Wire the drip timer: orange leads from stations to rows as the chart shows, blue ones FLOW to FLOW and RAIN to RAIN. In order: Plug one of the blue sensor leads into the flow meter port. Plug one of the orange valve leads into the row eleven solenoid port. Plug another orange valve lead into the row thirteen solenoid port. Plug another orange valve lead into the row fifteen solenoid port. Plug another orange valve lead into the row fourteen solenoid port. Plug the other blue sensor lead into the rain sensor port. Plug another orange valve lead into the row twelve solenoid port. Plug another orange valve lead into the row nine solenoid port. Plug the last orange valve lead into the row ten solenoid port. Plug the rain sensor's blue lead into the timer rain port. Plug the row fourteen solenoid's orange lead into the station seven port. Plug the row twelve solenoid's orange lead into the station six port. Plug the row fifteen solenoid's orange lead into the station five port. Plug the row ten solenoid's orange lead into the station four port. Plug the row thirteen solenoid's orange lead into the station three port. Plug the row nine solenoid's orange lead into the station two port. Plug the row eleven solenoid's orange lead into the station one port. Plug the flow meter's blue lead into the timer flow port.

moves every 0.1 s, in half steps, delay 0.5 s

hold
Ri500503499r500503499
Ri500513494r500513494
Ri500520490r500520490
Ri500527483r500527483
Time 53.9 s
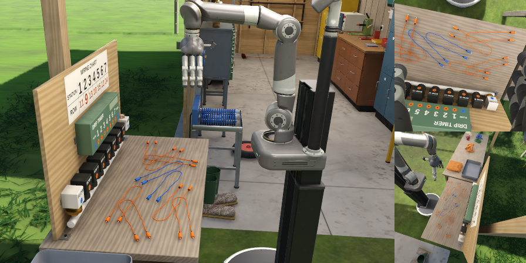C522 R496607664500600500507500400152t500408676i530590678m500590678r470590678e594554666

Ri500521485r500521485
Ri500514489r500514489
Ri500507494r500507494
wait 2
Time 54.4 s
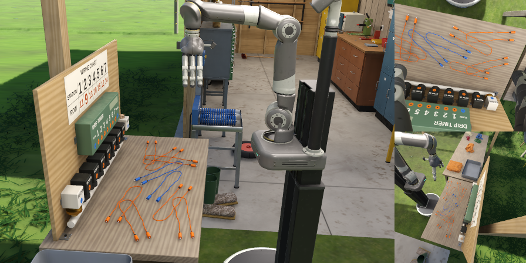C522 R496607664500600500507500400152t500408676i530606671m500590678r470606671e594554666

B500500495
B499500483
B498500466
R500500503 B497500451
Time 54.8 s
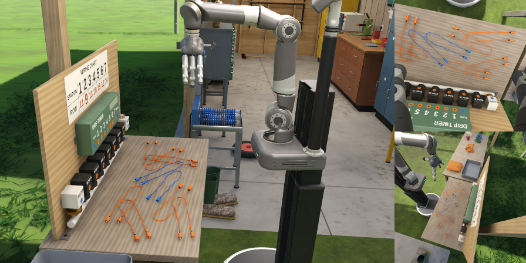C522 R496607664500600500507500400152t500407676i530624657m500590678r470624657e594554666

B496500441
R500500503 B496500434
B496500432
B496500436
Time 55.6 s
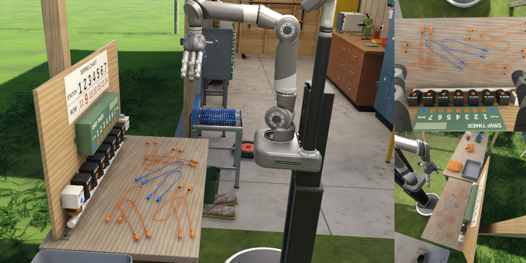C522 R500607693500600500482500402152t500407676i530624657m500590678r470624657e595554671

R498500496 B502500493
B506500487
B511500475
R499502504 B515499464
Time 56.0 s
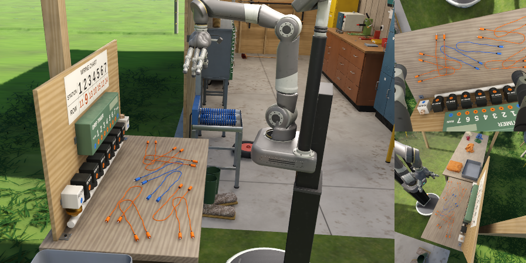C522 R506607708500600500469500405152t500407676i530624657m500590678r470624657e597554673

R499500504 B519499454
R500500503 B523499447
R500500503 B526499439
B529498432
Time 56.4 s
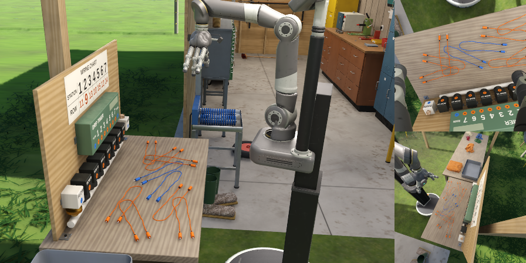C522 R506607713500600500465500407152t500407676i530624657m500590678r470624657e595554674

B531498426
B532498425
B532498424
B533498423
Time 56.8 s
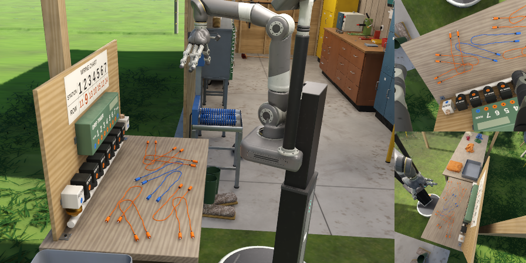C522 R505607734500600500450500413152t500407676i530624657m500590678r470624657e587554681

B532498424
B530498427
B528498432
B526498439
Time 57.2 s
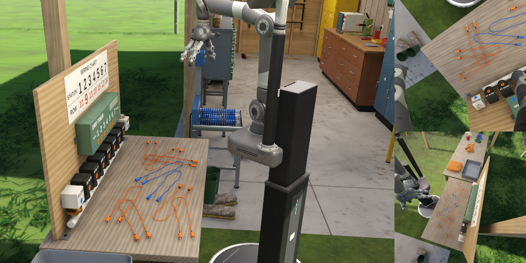C522 R510607763500600500431500427152t500407676i530624657m500590678r470624657e578554693

B523498447
B519499457
B514499467
B510499476
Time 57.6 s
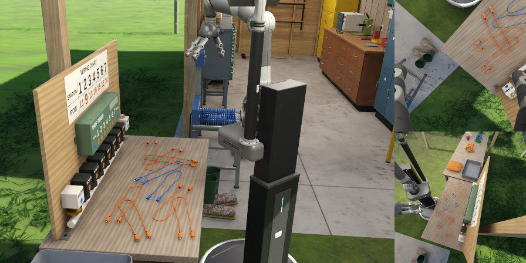C522 R520607787500600500418500442152t500407676i530624657m500590678r470624657e573554703

B506499486
R497500497 B502499497
B500499506
B499499514
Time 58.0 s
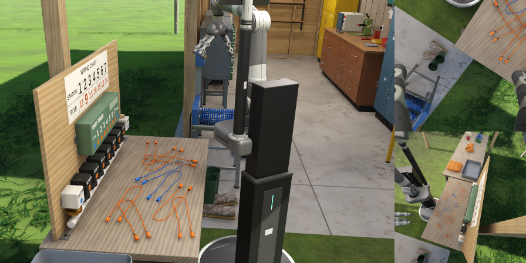C522 R532607805500600500410500456152t500407676i530624657m500590678r470624657e570554715

B499499522
B500499529
B500499537
B500499545
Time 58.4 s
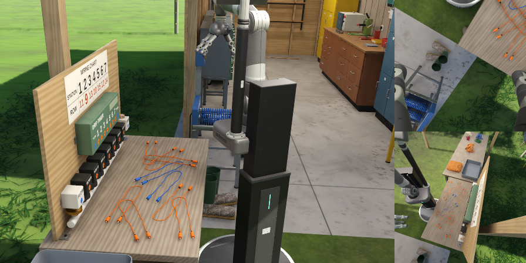C522 R533607807500600500409500458152t500407676i530624657m500590678r470624657e570554717

R498500499 B500499551
B500499557
B500499563
B500499568
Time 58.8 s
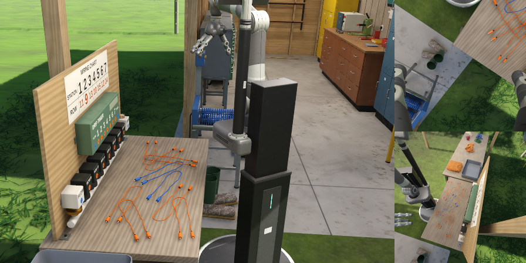C522 R526607803500600500412500452152t500407676i530624657m500590678r470624657e569554716

B500499572
B500499575
B500499578
B500499580
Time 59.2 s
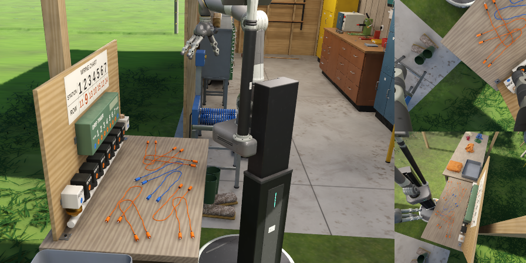C522 R507607791500600500423500436152t500407676i530624657m500590678r470624657e566554713

B500499582
B500499582
B500499582
B500499581
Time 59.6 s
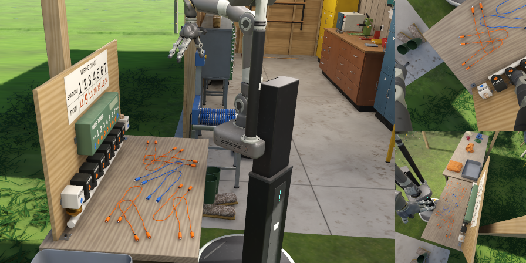C522 R491607775500600500437500422152t500407676i530624657m500590678r470624657e564554711

B500499579
B501499577
B501499573
R500500500 B501499570
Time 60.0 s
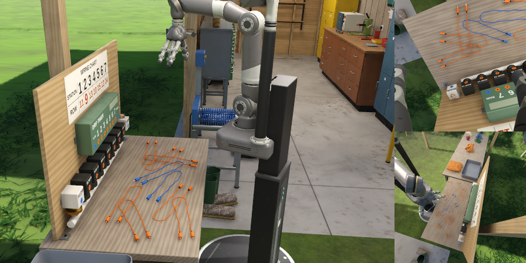C522 R474607747500600500462500408152t500407676i530624657m500590678r470624657e562554706

B500499565
B500499560
B500499554
B501499548
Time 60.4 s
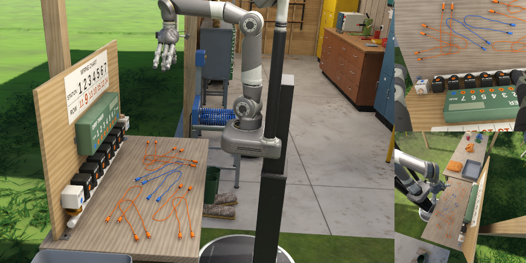C522 R466607721500600500484500401152t500407676i530624657m500590678r470624657e562554701

R499500502 B501499541
B501499534
B501499526
R500500503 B501499518
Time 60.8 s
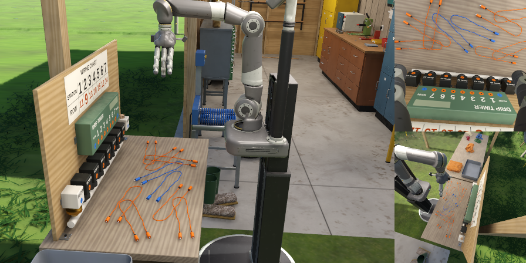C522 R465607701500600500501500400152t500407676i530624657m500590678r470624657e562554699

B500499511
hold
hold
hold
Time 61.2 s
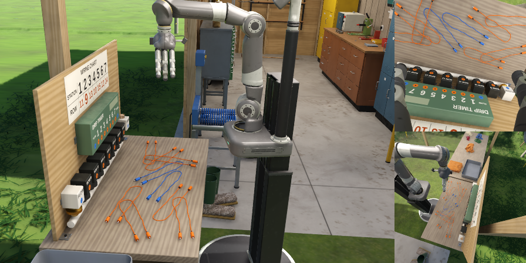C522 R465607687500600500513500401152t500407676i530624657m500590678r470624657e562554696

R499500502
hold
hold
B500500500
